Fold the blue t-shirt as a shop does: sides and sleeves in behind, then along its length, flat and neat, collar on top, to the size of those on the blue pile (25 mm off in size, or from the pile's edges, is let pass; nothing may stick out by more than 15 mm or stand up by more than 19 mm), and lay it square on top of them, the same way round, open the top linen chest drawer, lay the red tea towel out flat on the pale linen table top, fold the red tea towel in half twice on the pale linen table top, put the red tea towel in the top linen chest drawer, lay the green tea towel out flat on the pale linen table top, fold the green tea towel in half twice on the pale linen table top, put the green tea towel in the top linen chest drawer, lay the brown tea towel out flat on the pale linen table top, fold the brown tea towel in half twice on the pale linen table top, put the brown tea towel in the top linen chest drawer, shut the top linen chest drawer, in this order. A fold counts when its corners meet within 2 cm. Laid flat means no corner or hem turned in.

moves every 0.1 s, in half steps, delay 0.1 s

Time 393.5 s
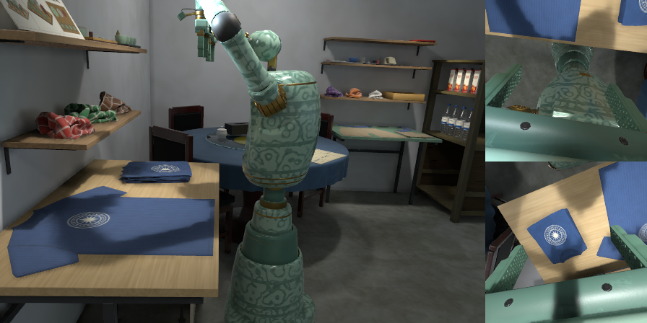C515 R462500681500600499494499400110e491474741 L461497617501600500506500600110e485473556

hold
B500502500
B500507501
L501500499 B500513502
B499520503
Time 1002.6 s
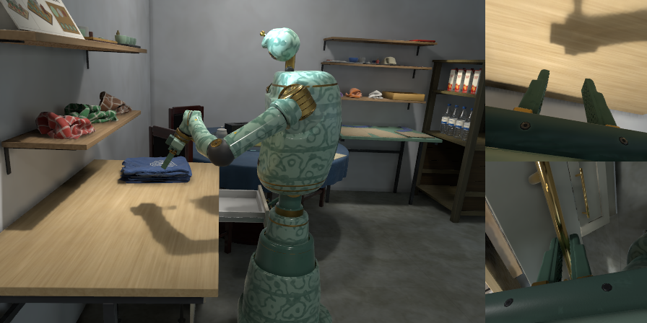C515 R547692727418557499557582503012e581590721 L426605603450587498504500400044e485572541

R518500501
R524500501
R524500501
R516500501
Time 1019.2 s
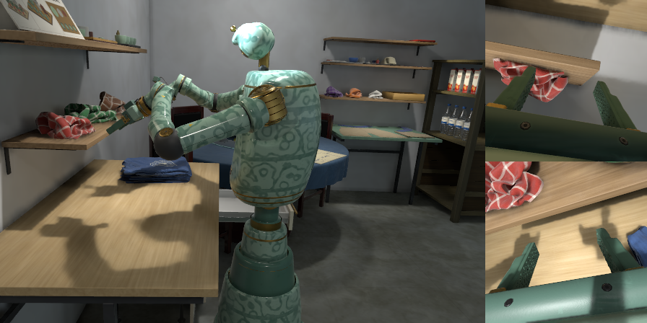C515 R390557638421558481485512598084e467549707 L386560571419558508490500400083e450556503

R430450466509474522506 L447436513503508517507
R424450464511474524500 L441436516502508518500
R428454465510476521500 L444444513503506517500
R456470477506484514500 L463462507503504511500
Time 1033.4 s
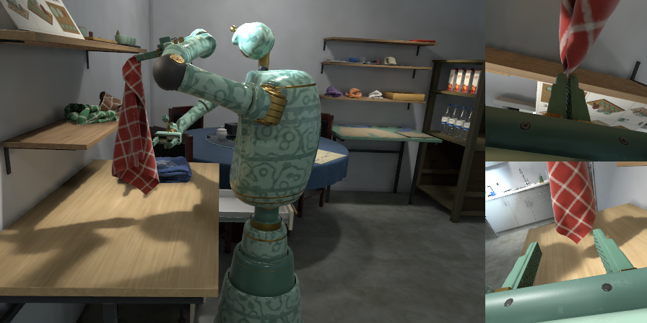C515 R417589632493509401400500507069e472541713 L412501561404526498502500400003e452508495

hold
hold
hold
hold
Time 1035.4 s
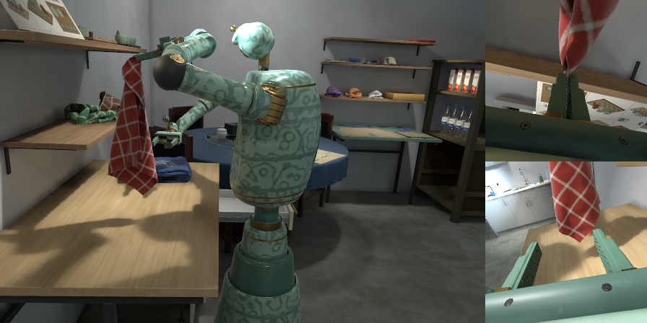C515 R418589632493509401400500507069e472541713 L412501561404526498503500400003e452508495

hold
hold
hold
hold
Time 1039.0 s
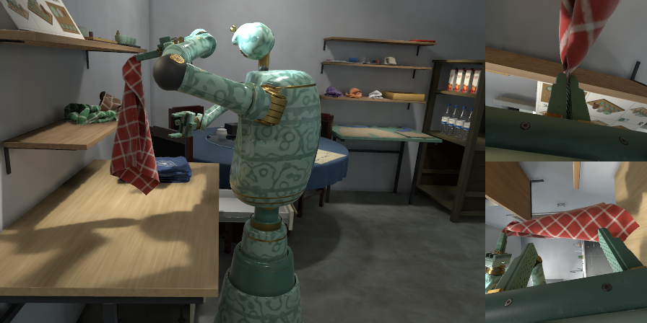C515 R426570642447498415491600503081e505535727 L412501561404526498502500400003e452508495

R504490504492506479500
hold
hold
hold
hold
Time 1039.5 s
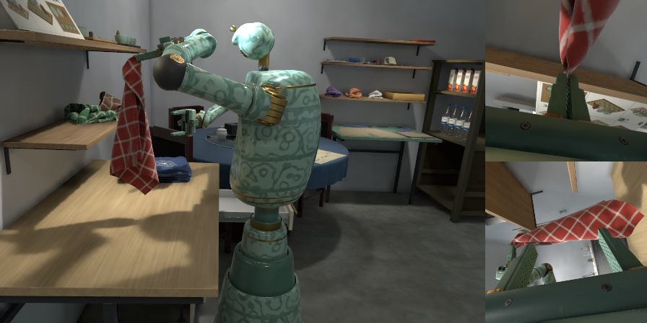C515 R426569643445500417500600500081e508535727 L412501561404526498503500400003e452508495

hold
hold
hold
R503500500
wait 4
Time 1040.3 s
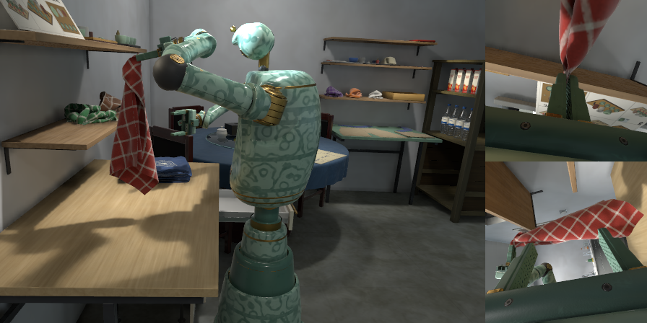C515 R426569643445500417500600500081e508535727 L412501561404526498503500400003e452508495

R499500499
R494502500503502497500
R486508500505506491500
R479514499505508486500
R474520498507510481500
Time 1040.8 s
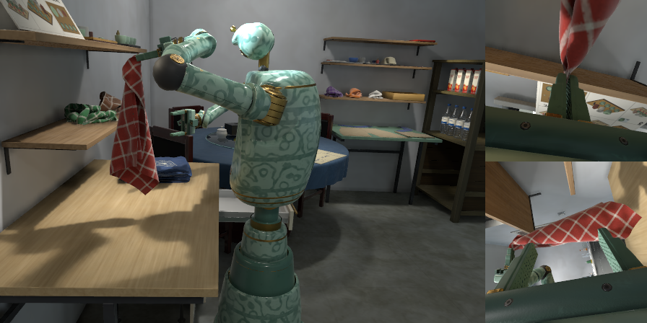C515 R424570643443504418504600502081e506535727 L412501561404526498503500400003e452508495

R469524501509512476500
R468528502513514471500
R468534505513518469500
R470536505512520464500e482506496 Le499500499
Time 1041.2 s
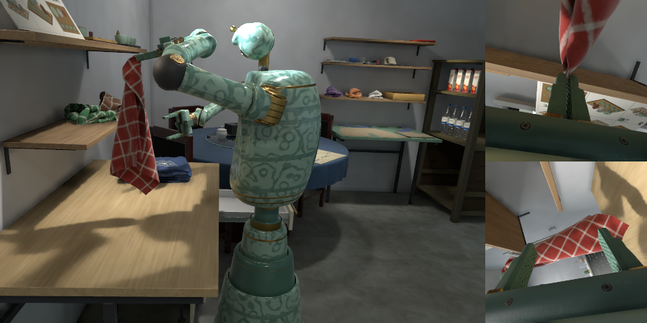C515 R418576643438521425523597508081e502534726 L412501561404526498503500400003e452508495

R475540506514522459500e479510493
R479540510514524456500e476506494
R486540512516524454500e472504492
R496540513516524454500e470506491
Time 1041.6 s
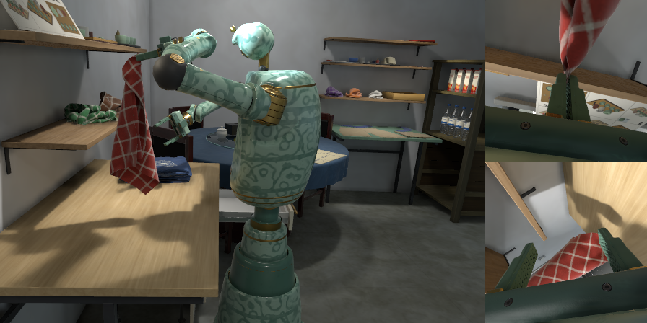C515 R412584645437547438552585510081e497535725 L412501561404526498503500400003e452508495

R506538514519526454500e472508492
R516534515519524454500e473512491
R524528515520522456500e473514491
R533522518522522457500e473516488
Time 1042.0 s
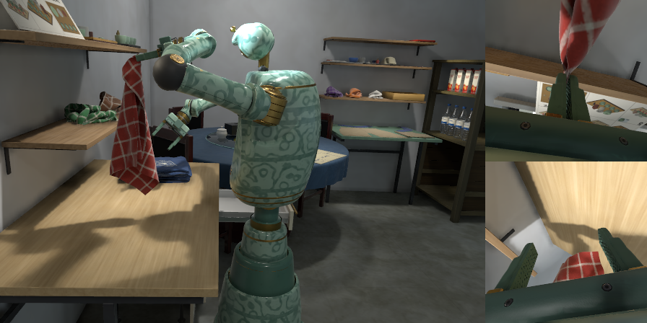C515 R414592648448573456579561507081e491538723 L412501561404526498503500400003e453508495

R537516519522520460500e473514488
R539510520523516464500e474512489
R539504520522512468500e476514488
R536498520522510471500e477514489
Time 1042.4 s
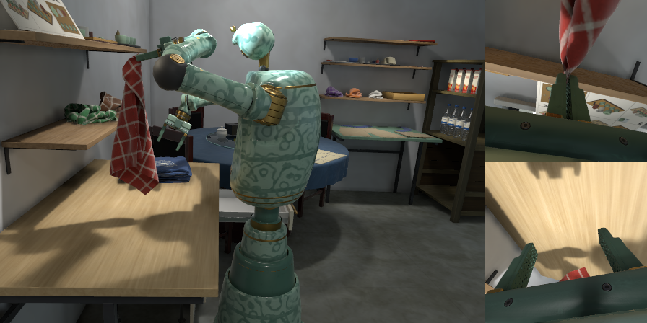C515 R422595652466591475593536503081e486541721 L412501561404526498503500400003e452508495

R533496520522508477500e478516488
R529492519521506481500e481518488
R523490519518504484500e484514491
R519490518517502488500e486510492
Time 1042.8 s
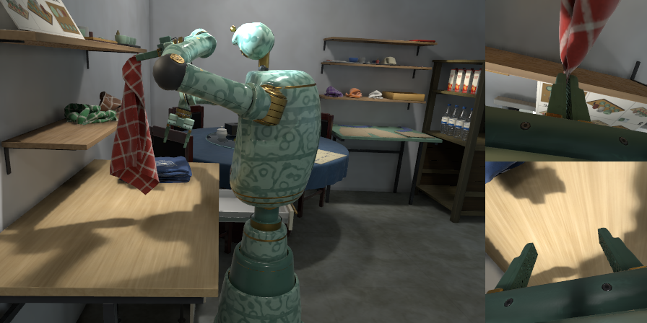C515 R429593656480597490598520502081e483544719 L412501561404526498502500400003e452508495

R513490515514502491500e489508495
R510492512511502494500e491506495
R507494510e497508494
R504496504504500498500
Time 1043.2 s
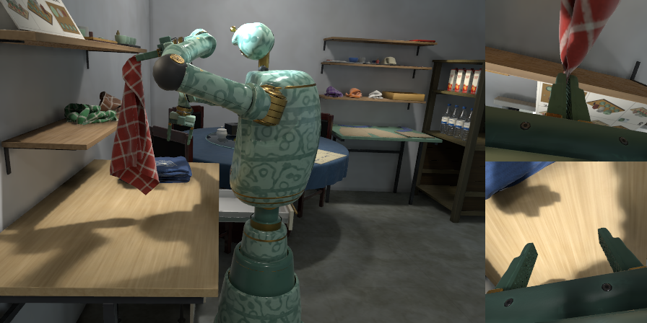C515 R431591659485599499599515502081e481545718 L412501561404526498503500400003e452508495

R501498501
hold
hold
hold
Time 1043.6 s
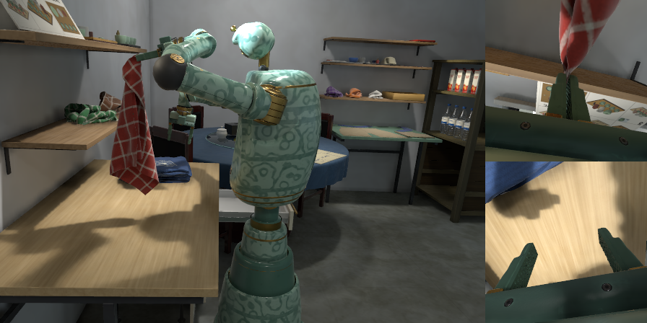C515 R432591659486599500599514502081e481546718 L412501561404526498502500400003e452508495

B500501500
B500508500
B500520499
B500533499
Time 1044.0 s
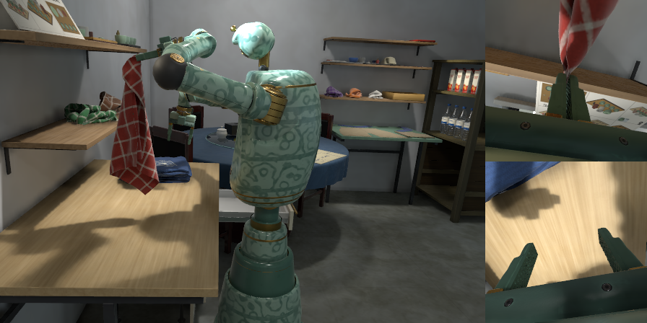C515 R432591656486599499599514502081e481545714 L412501559404526498502500400003e452508491

B500542499
B500546498
B500545498
B500539499
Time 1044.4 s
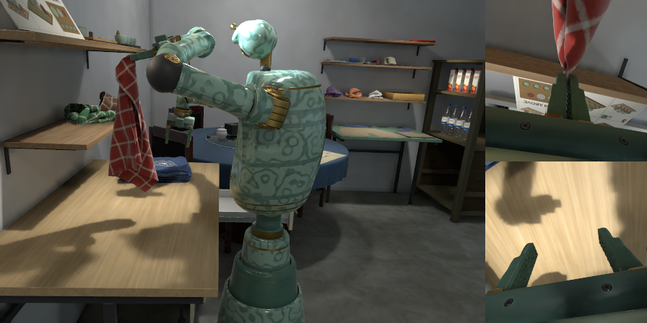C515 R432591637486599500599514502081e482545696 L413501539403526498502500400003e452508473

B500529499
B500515499
hold
hold
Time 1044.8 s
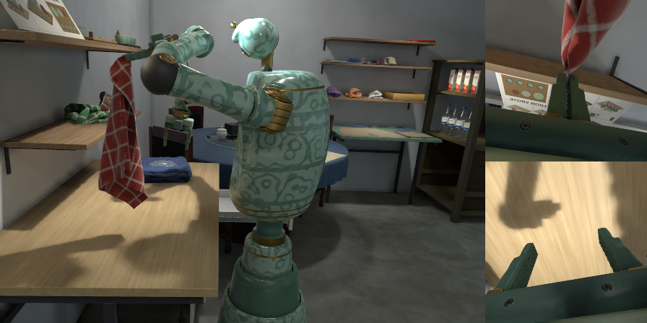C515 R433591630486599500599514501081e483545688 L413501532403526498502500400003e452508466

hold
hold
hold
R500500503 L503498494
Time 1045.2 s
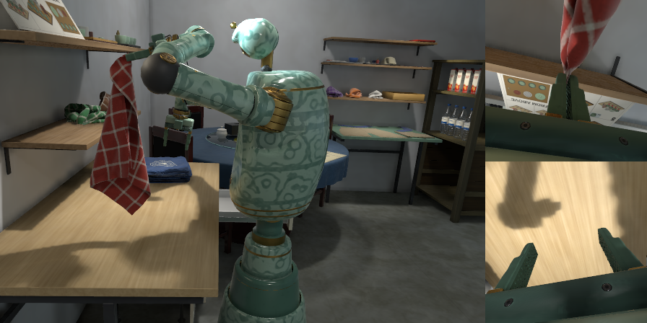C515 R433591630486599500599514501081e483545688 L413501532403526498502500400003e452508466

R499500516 L502498463
R498498523 L501496424500500497500
R496498524 L502496402501500496500
R496498527 L503496404501500496500e539544427
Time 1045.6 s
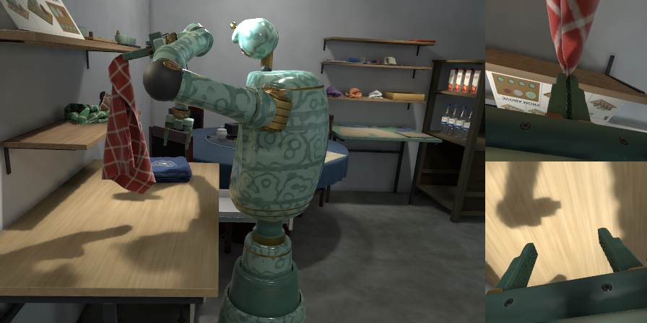C515 R432591634486599500599514501081e486545690 L413501519404528499502500400003e458514454

R497498530 L503498412500498494500e539544438
R495500531 L504500418e544540442
R497500530 L505502419500498497500
R497498530 L506504418501500496500
